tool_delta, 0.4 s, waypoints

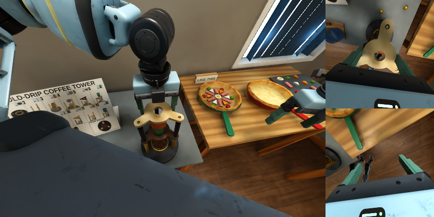R 417 312 190, 0 100 0, 99 0 -11, 104. L -16 282 223, 0 100 0, 99 0 14, 91. Base. Head 20 52. Camera 1354, 0 78 62, 100 0 0

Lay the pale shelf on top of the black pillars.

R500500500500500500500 L500500516500500500494 B500500500
